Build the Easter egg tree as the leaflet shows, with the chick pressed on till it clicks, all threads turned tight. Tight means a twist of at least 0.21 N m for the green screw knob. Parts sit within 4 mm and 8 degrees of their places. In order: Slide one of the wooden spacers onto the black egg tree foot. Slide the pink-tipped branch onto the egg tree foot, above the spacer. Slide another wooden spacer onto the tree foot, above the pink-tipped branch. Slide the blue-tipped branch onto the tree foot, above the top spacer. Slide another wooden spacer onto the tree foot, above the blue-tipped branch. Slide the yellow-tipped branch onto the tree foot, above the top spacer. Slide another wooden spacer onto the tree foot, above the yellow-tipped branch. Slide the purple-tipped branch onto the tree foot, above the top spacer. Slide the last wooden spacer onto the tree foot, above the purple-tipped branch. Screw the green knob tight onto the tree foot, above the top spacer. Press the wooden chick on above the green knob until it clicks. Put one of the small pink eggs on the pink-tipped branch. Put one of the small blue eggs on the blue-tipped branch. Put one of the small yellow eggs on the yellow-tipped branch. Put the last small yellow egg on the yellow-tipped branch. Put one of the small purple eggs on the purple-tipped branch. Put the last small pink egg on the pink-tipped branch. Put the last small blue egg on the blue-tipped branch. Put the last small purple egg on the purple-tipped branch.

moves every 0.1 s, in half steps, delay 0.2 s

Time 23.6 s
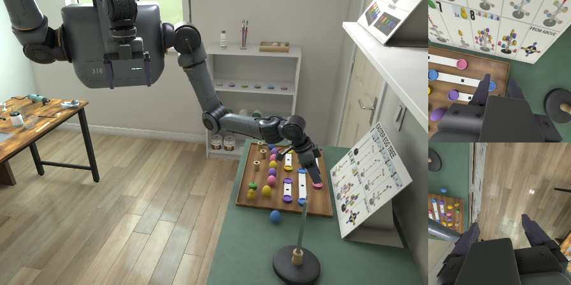C529 R439579477500600500402500482094e363487487 L594671492547588494489499401042e503639554

L523508549501464497500
L520510548501464497500
L518510547501464497500
L520510546501464497500
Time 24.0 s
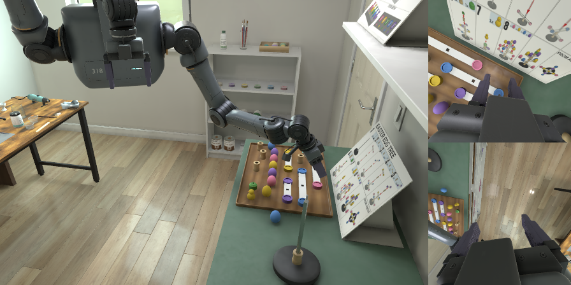C529 R439579477500600500402500482094e363487487 L599673504548588508517500401042e510636560

L518510547501464497500
L518510547501464497500
L517512545501464497500
L515512546503464497500
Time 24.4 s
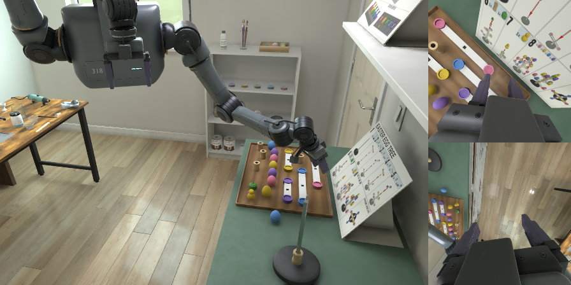C529 R439579477500600500402500482094e363487487 L603675513546587520540500409042e515633562

L516512547503466497500
L515514550503466497500
L513516551505464496500
L513516551505464496500
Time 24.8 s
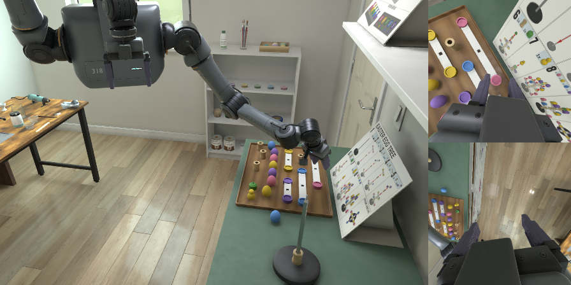C529 R439579477500600500402500482094e363487487 L607679525540585535566500425042e521629563

L512516553505464496500
L509518552507466495500
L509520552507466495500
L507520553507466495500
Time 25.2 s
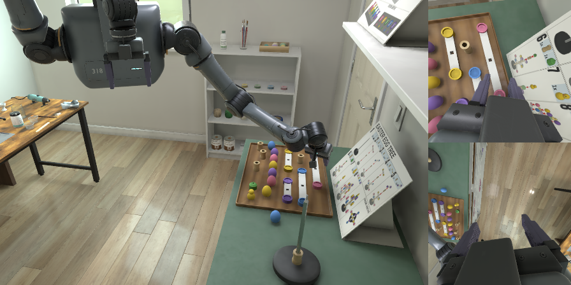C529 R439579477500600500402500482094e363487487 L609682536531582549584500446042e526626560

L508518548507468497500
L508516544506470498500
L507512536506476498500
L502510529504482499500
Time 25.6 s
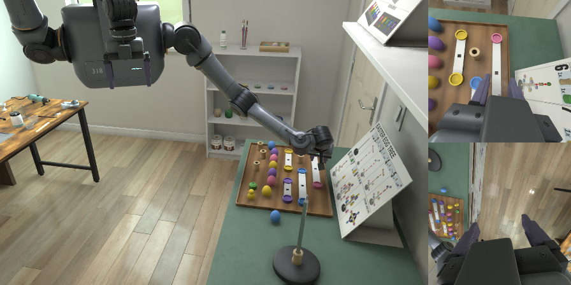C529 R439579477500600500402500482094e363487487 L611686546520579558594500467042e528625557

L501506519502488499500
L502504510502494499500
L501502504
hold
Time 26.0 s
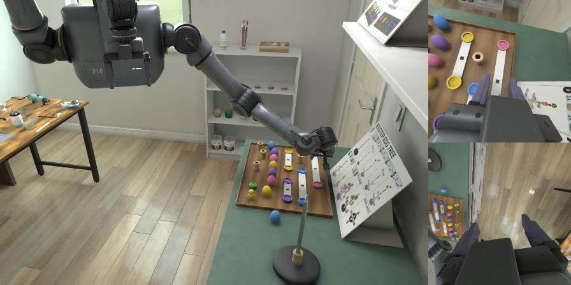C529 R439579477500600500402500482094e363487487 L611688552513577562598500479042e531623552

hold
L501510504
L500522506
L502536510
L502548512
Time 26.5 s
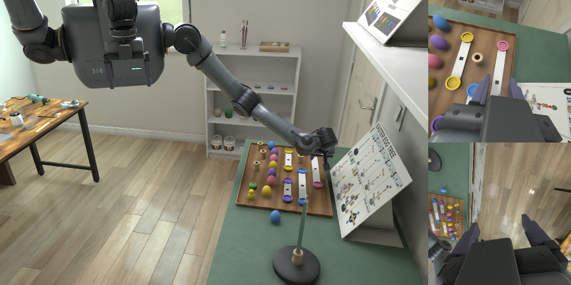C529 R439579477500600500402500482094e363487487 L612690553513577563598500479042e530623551

L502548510
L500542506
L501530504
L501518502
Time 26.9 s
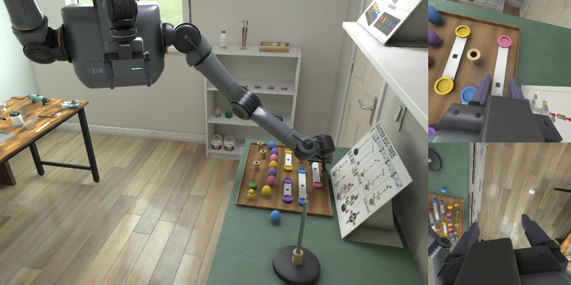C529 R439579477500600500402500482094e363487487 L612700555513577563598500479042e530623544

L500508500
hold
hold
L501500502500500500472
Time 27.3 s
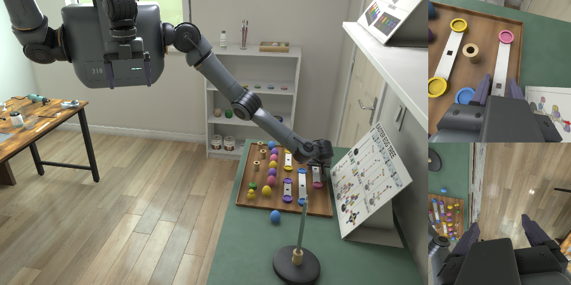C529 R439579477500600500402500482094e363487487 L612703555513577563598500479042e530622543

hold
hold
hold
hold
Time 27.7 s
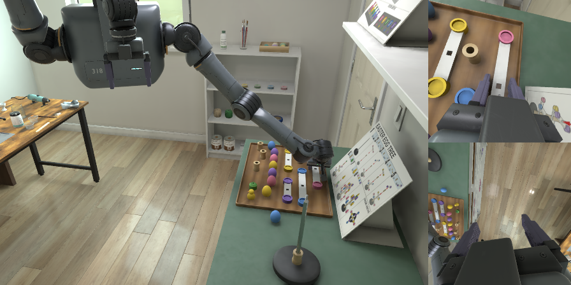C529 R439579477500600500402500482094e363487487 L612703556513577563598500479032e531622543

hold
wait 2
L500490500
L500478500
L502462499
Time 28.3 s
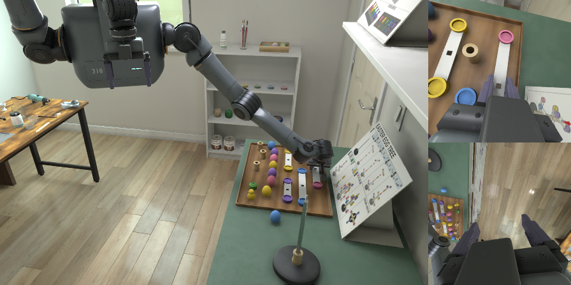C529 R439579477500600500402500482094e363487487 L612703556513577563598500479028e531622543

L500448496500504500500
L499444485502512499500
L495450476503518501500
L494456466501526502500
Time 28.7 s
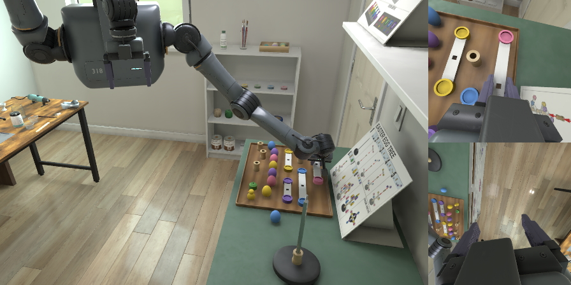C529 R439579477500600500402500482094e363487487 L612694555516577562597499476028e529624552

L493460460500532500500
L490466457500536500500
L489466455501536502500
L491464454500536500500
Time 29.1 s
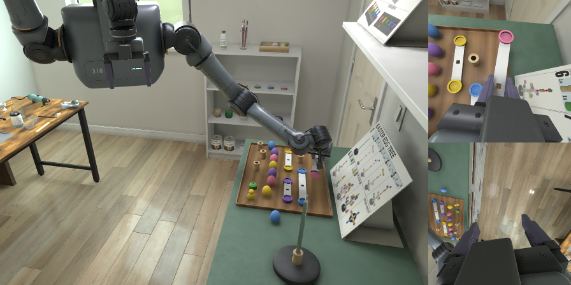C529 R439579477500600500402500482094e363487487 L611684547529577557590500456028e527625562

L491464454500534500500
L491464454500534500500
L491464454500536500500
L490462452500536500500
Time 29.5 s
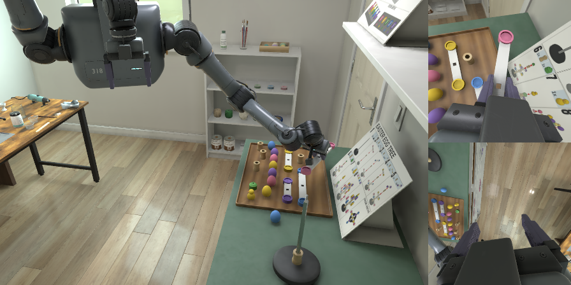C529 R439579477500600500402500482094e363487487 L608676537543577548574500433028e527624570

L488462451500536500500
L486460447500536500500
L484460446500534500500
L482456441500534500500
